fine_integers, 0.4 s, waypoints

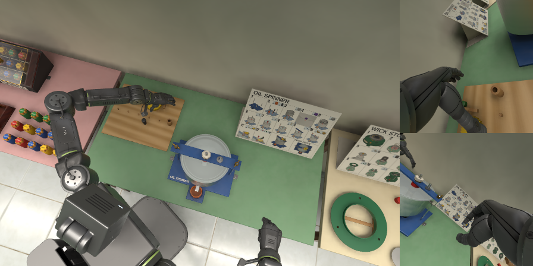R 423 -330 1149, 29 17 -94, 81 47 34, 15, tips 12 20 104, 13 59 106, 5 37 62, -8 34 55, -18 33 50. L 525 347 936, 3 4 -100, -91 41 -1, 81, tips 13 20 98, 17 -99 98, 3 -99 99, -10 -100 96, -23 -97 79. Base. Camera 241 -163 2055, 27 24 -93, 72 -69 3
42258,-33032,114851,14687,25438,4475,1492,1209,2004,10440,1271,5856,10553,529,3654,6219,-819,3420,5500,-1829,3326,4985,52482,34710,93610,-16867,25975,261,8060,1295,2024,9770,1748,-9923,9848,323,-9927,9906,-1019,-10049,9602,-2345,-9664,7913,0,0,0

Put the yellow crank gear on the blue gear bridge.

42269,-33003,114854,14690,25437,4476,1487,1225,2005,10445,1341,5870,10550,524,3662,6165,-819,3420,5507,-1801,3331,4931,53535,45214,87176,-19566,24489,73,8060,1287,2042,9759,1749,-9891,9827,321,-9887,9945,-1023,-10046,9617,-2346,-9667,7923,16,3,0
